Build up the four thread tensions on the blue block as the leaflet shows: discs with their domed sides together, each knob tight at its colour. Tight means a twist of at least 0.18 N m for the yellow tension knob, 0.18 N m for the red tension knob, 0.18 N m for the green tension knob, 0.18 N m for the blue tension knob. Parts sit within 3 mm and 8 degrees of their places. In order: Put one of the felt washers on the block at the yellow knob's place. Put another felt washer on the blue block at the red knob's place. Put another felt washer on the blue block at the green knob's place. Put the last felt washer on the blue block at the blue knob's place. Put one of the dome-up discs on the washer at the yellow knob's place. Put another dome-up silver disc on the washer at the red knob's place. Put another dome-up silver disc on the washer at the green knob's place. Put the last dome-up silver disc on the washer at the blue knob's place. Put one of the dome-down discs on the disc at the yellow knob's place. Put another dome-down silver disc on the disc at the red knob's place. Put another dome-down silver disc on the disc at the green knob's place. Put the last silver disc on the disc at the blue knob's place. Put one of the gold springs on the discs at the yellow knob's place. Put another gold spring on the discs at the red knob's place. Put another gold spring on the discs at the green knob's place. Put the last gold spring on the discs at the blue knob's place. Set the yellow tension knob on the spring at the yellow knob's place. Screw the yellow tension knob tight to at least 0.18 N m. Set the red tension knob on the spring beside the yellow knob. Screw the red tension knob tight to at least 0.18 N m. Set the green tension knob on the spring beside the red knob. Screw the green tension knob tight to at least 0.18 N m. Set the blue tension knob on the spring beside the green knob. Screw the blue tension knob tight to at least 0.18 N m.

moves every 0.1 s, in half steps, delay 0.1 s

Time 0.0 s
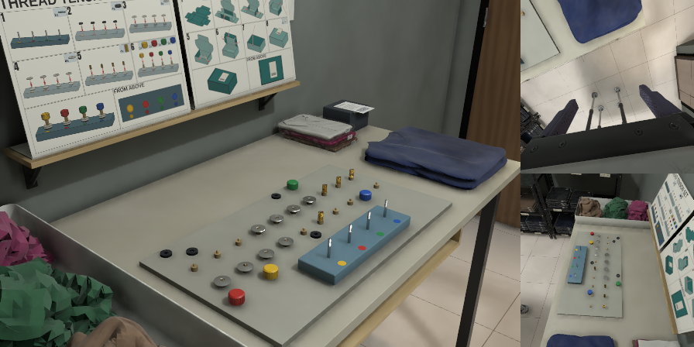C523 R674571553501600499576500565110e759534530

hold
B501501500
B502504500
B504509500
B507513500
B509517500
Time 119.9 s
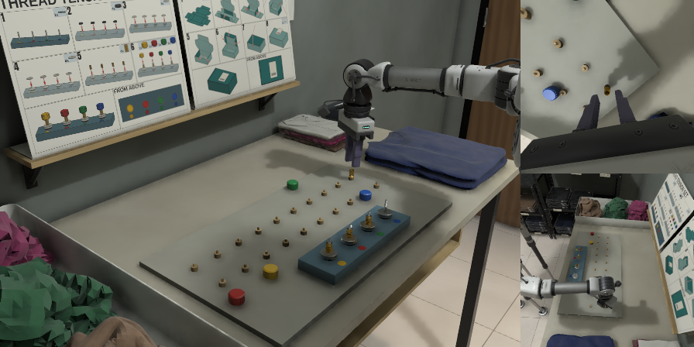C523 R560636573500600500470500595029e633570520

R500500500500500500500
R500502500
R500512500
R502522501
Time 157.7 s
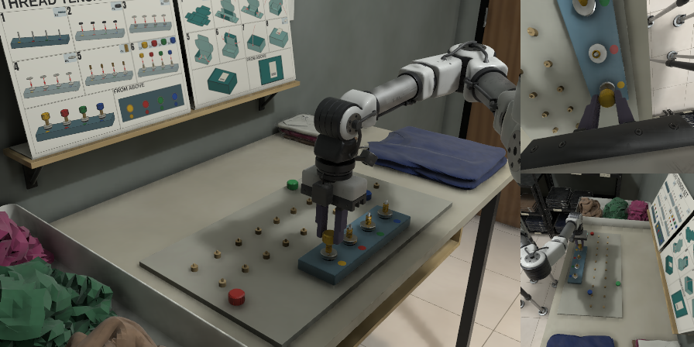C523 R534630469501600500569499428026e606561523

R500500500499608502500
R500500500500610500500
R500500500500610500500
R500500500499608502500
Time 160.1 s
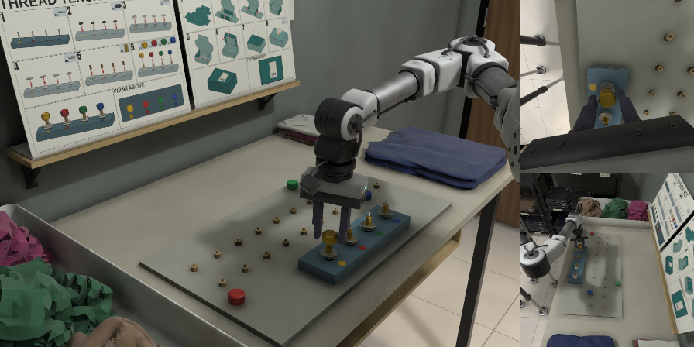C523 R534630469500600500408500539037e606558522

R498470499500464500500
R489452492500440500500
R473444483500420500505
R450458470501410498500
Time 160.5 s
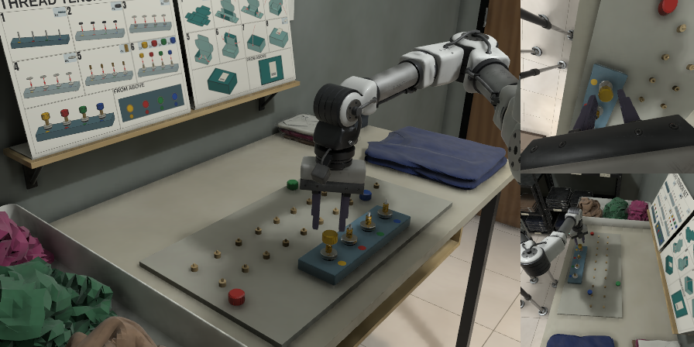C523 R532621467500600500400500497037e604554522

R430484457501410498500e403512492
R420508451500410500500
R418526450500408500500
R420536451501408503500
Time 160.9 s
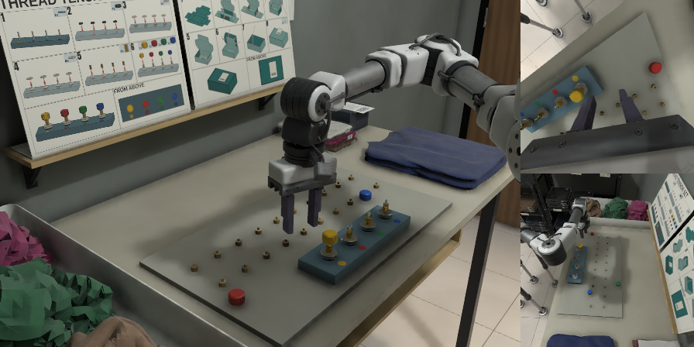C523 R518620458501600500419501442042e587556520

R423542453501410503500
R427546455500410500500
R430548457500410500500
R442546465501410503500
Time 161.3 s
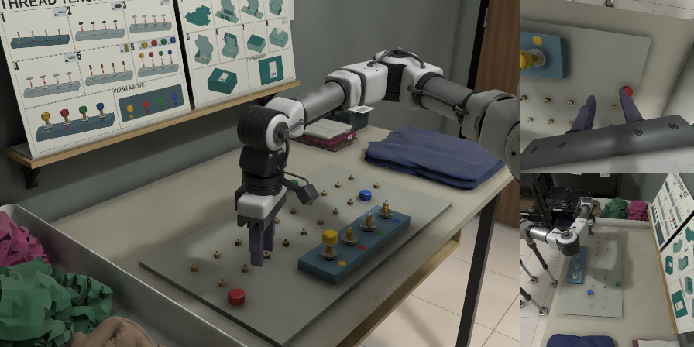C523 R501630448501600500474500403042e567563513

R455538474501414503500
R471528482499436502500
R482518491499462502500
R493510496500482500500
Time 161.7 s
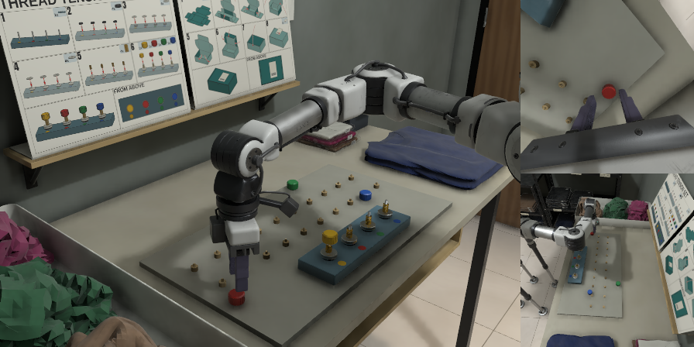C523 R492637443500600500530500405042e556568507

hold
hold
hold
R500510500
R501522498e499518502
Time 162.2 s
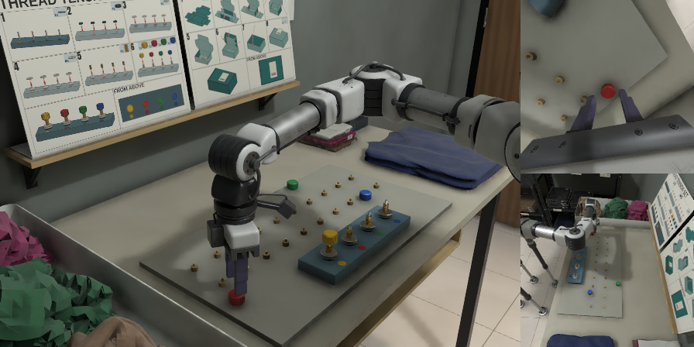C523 R492638443500600500533500405042e555568507

R501528498
R501528498
R500522500
R500514500500500500477
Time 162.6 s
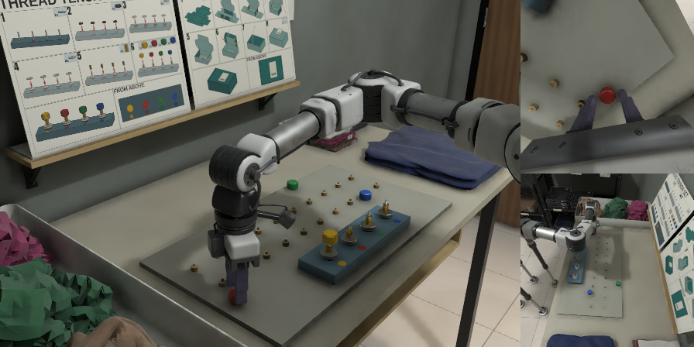C523 R492643442500600500532500405042e555572506

R500508500
hold
hold
hold
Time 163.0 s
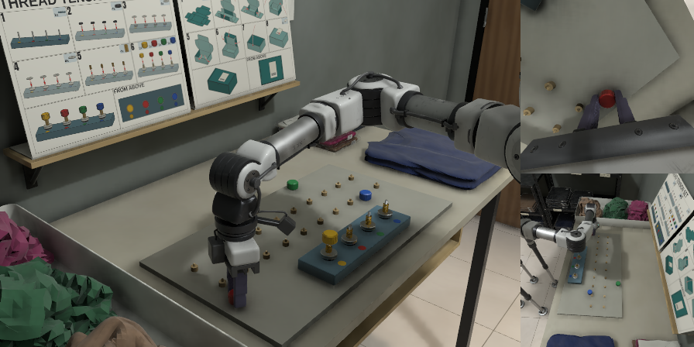C523 R492645442501600500532500405027e555573506

hold
hold
R502486501500482500490
R504468505502458501500
R523450517502432501500
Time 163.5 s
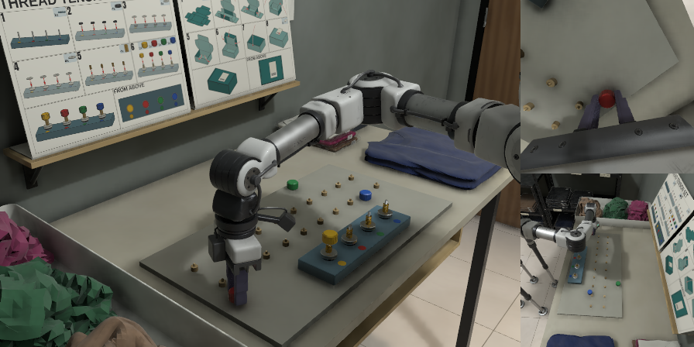C523 R492643442500600500541500409026e555572506

R542440531500412500500
R558442544500402500500
R568452551501400498500
R575462555501400498500e588486539
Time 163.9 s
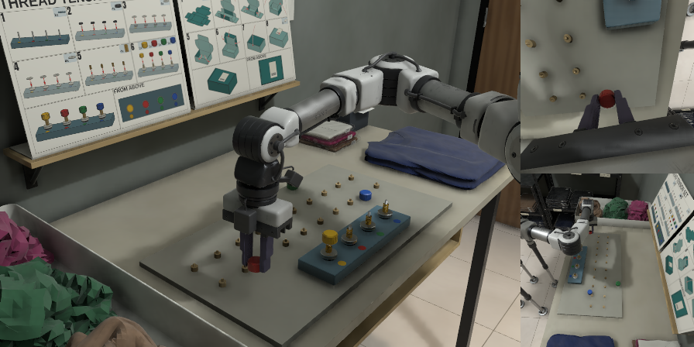C523 R502631450499600500588501453026e565564512

R578468559501402498500e596494537
R579474560501402498500
R579480560503400499500
R579484560503400499500
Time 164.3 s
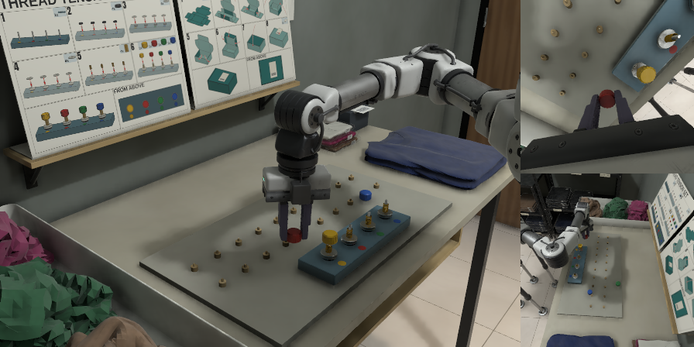C523 R519624462500600500597500525026e586562520

R579488560501400498500
R579494560501400498500
R576502558501400498500
R565510548501400498500
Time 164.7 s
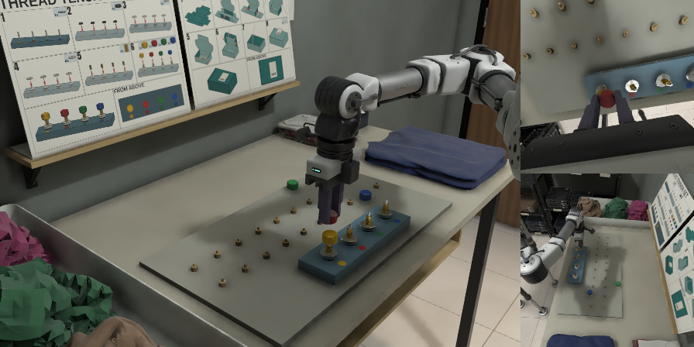C523 R538623477499600500546501589026e617564523

R550516538503404499500
R531520523503428499500
R514518512501456498500
R504512505501480498500
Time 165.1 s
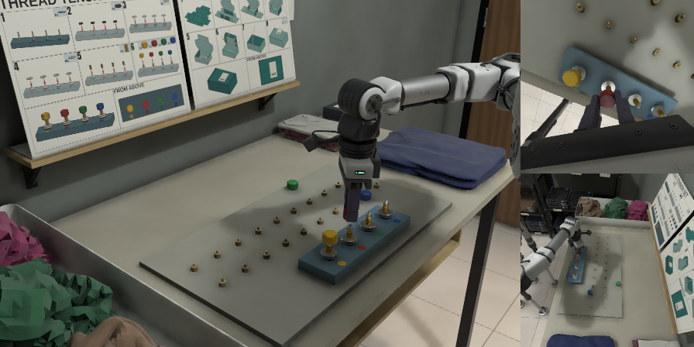C523 R546626482500600500494500600026e628567521

Re502508501
hold
hold
R498502499500500500500
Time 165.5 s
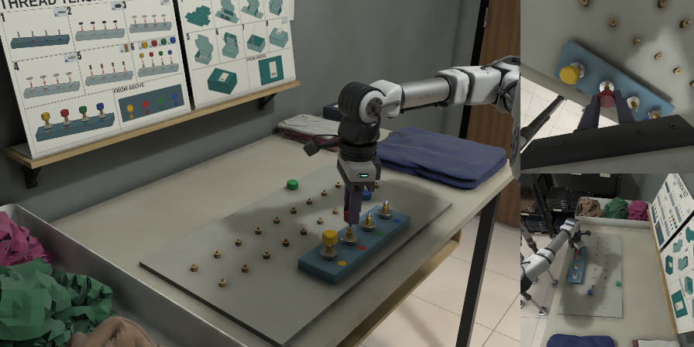C523 R546627482500600500491500600026e628568521

R498508499
R498512499
R500512500
R500510500
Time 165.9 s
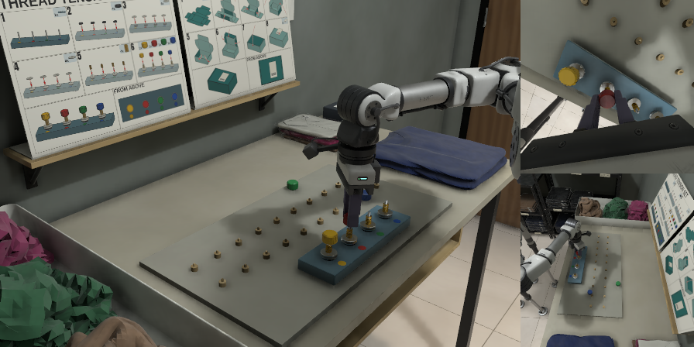C523 R546629482500600500491500600026e628569521

R500506500
R500504500
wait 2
R500502500500550500500
R500500500499598502500
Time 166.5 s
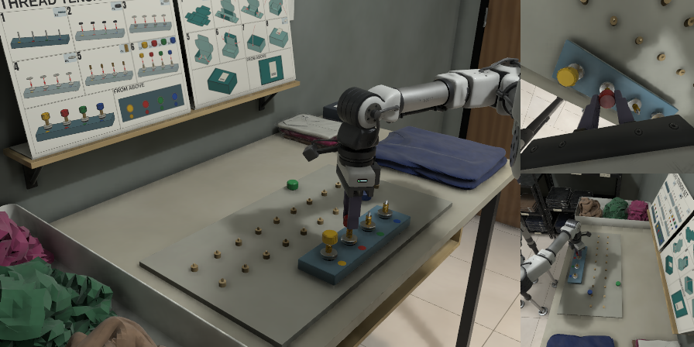C523 R546629482500600500496500600026e628569521

R500500500499618502500e504506500
R500500500499620502500
R500500500499620502500
R500500500499618502500
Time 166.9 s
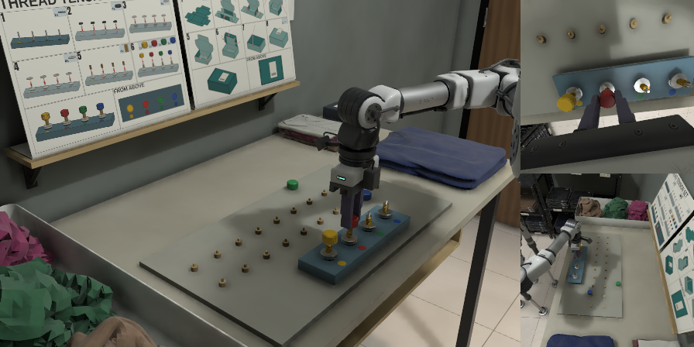C523 R546629482500600500566500575026e628569521

R500500500498618504500
R500500500498620504500e504508500
R500500500498620504500
R500500500498620504500
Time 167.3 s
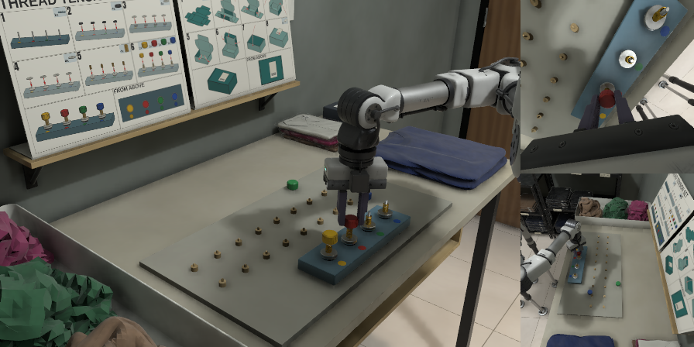C523 R546629482500600500599500485026e628570521

R500500500498620504500
R500500500498620504500
R500500500499620502500e500506500
R500500500499620502500
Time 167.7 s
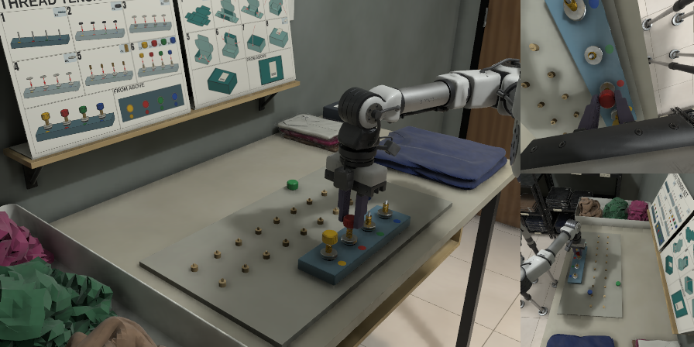C523 R546630482500600500550500414026e628570521

R500500500499620502500
R500500500500620500500
R500500500497620501500e497502501
R500500500497620501500
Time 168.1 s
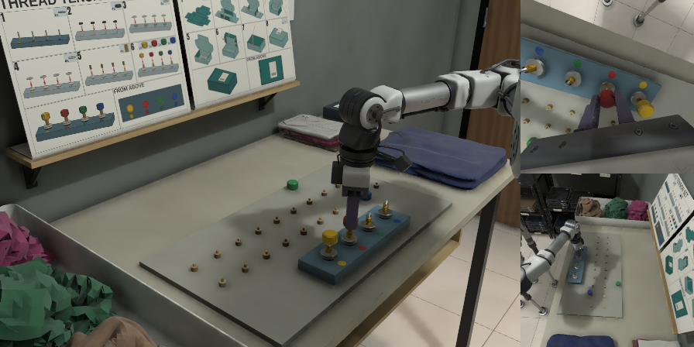C523 R546630482500600500475500403026e628570521

R500500500497620501500e496508498
R500500500497620501500
R500500500497620501500
R500500500499620502500e498504499
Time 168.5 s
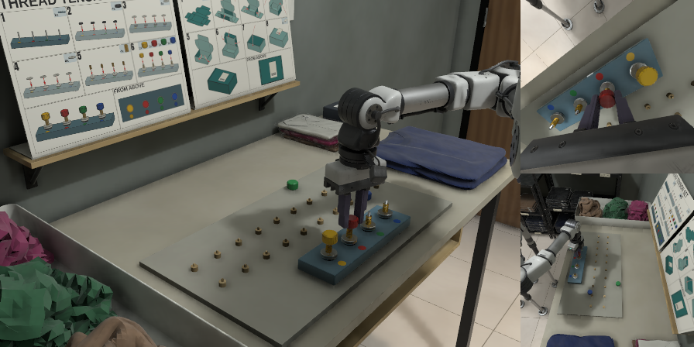C523 R546630482500600500409500459026e628570521

R500500500499618502500
R500500500499612502510
R500500500499572502500
hold
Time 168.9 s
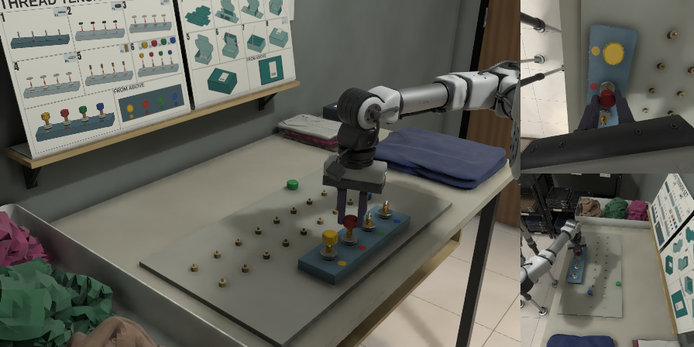C523 R546630482501600500413501550029e627570521

hold
R498500499500492500500
R500500500500450500500
R500500500500406500500
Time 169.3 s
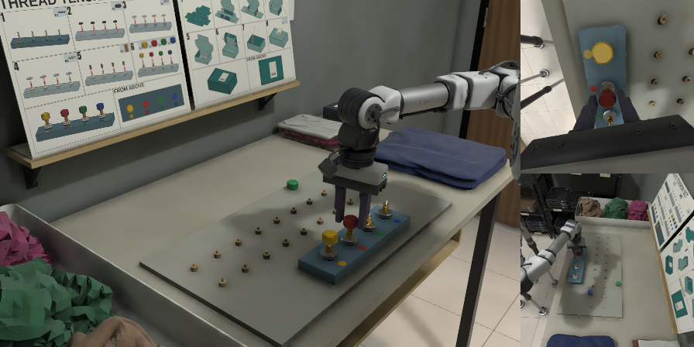C523 R546630482500600500414500552036e628570521

R500500500502384501500
R500500500502380501500e500504500
R502500501501380498500
R502500501501380498500
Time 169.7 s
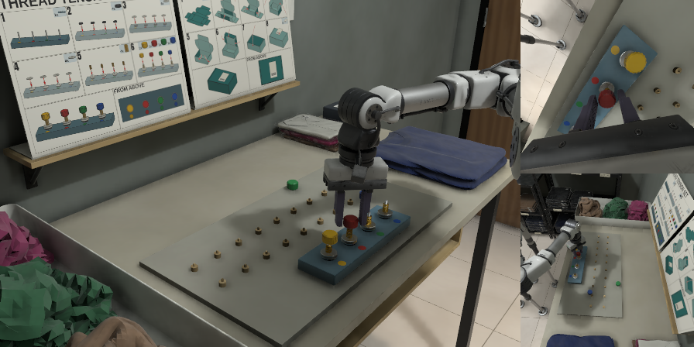C523 R546630482500600500403500476036e628570521

R500500500500380500500
R500500500500382500500e501502503
R500500500502382501500
R500500500502380501500
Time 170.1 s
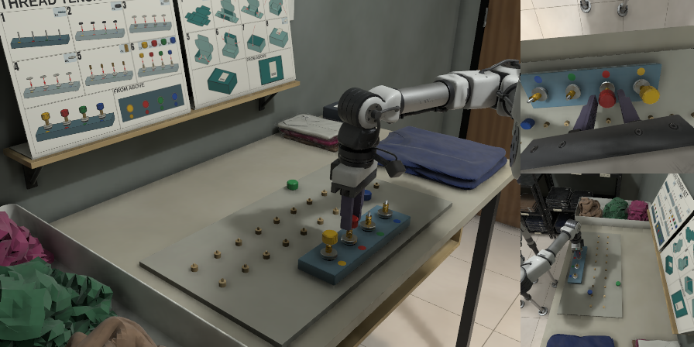C523 R546630482500600500468500405036e628570521

R500500500501380498500e499500502
R500500500501380498500
R500500500500380500500
R500500500500380500500
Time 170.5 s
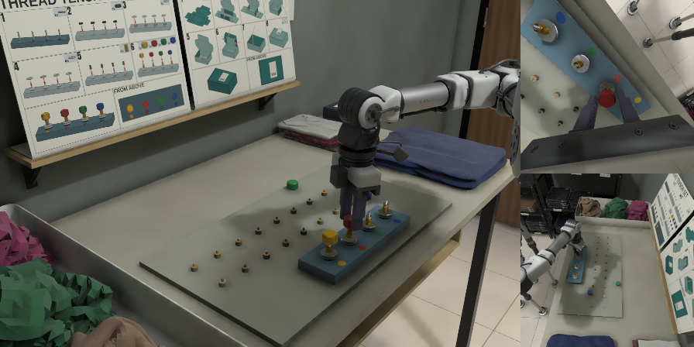C523 R546630482500600500554500416036e628570521

R500500500503380499500e499504502
R500500500503382499500
R500500500500382500500
R500500500500380500500
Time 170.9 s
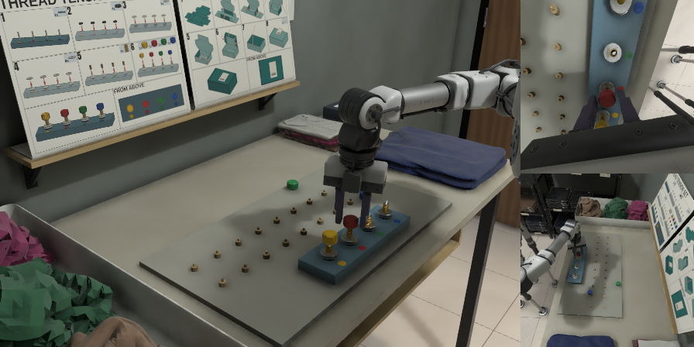C523 R546630482500600500598500478036e628570521

R500500500501380498500
R500500500501380498500e497502501
R500500500501380498500
R500500500500380500500
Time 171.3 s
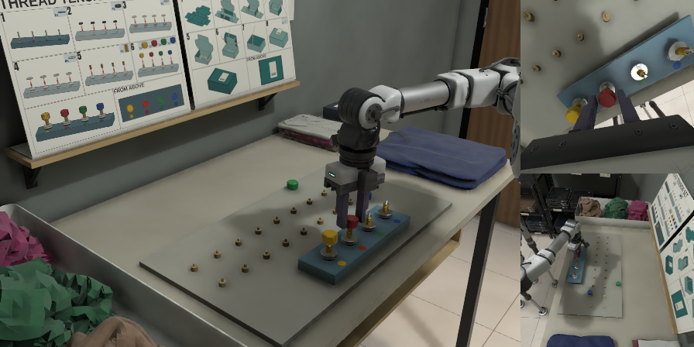C523 R546630482500600500570500571036e628569521

R500500500500380500500
R500500500500390500482
R500500500503430499500
hold
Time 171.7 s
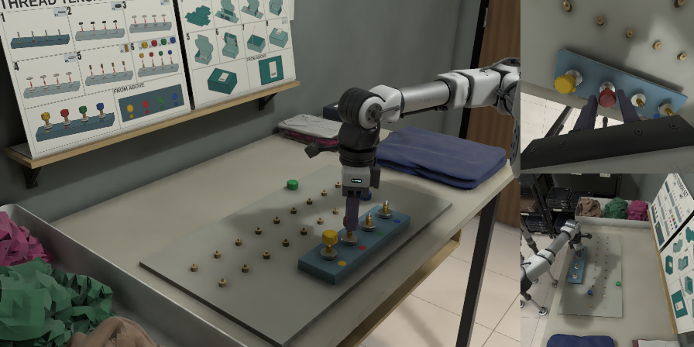C523 R546630482500600500496500600036e628568521

R500500500500496500500
hold
hold
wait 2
R500500500500550500500e499512502
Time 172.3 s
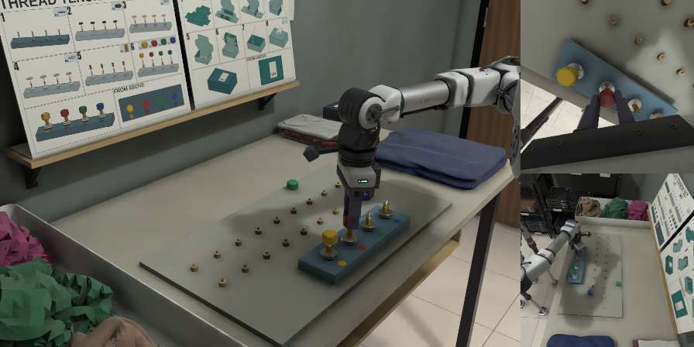C523 R546630482500600500491500600027e628568521

R500500500499600502500
R500500500497618501500
R500500500497620501500
R500500500499620502500
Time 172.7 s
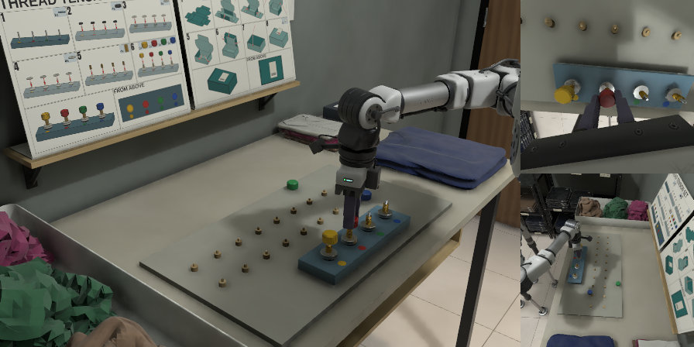C523 R546630482500600500557500582027e628569521

R500500500499620502500
R500500500499620502500
R500500500498620504500e505508498
R500500500498620504500
